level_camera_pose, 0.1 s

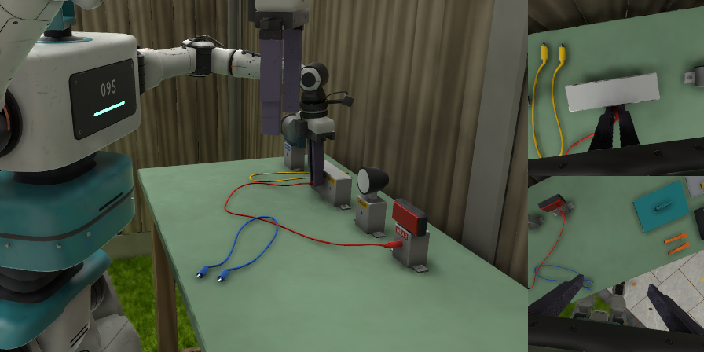R 27 169 760, 0 100 0, -23 0 -97, 128. L 137 462 1326, 7 100 3, 32 0 -95, 11. Base. Camera 1350, 0 32 95, 100 -1 0
R507542440500600500477500403128 L534616582507600503532500405011 B500500500

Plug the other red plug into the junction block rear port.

L534616581507600502532500405000
